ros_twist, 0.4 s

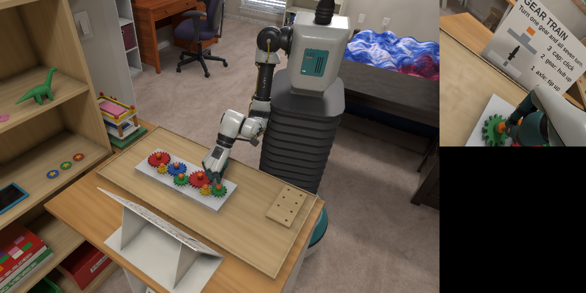R 503 -259 91, 0 0 -100, 94 -33 0, 0, tips 12 39 125, 17 47 124, 6 44 66, -10 42 59, -21 40 53. Base. Camera 1214 -57 886, -73 -20 -65, -28 96 1

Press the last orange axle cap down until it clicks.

twist: {linear: {x: -0.002, y: 0.000, z: 0.004}, angular: {x: 0.00, y: 0.00, z: 0.00}}
gripper: {position: 0.000}
thumb: {thumb_x: 0.001, thumb_y: 0.003, thumb_z: 0.000}
index: {index_x: 0.000, index_y: -0.001, index_z: 0.001}
middle: {middle_x: 0.000, middle_y: -0.003, middle_z: 0.009}
ring: {ring_x: 0.000, ring_y: -0.002, ring_z: 0.008}
little: {little_x: 0.000, little_y: -0.002, little_z: 0.008}
cmd_vel: {linear: {x: 0.000, y: 0.000}, angular: {z: 0.000}}
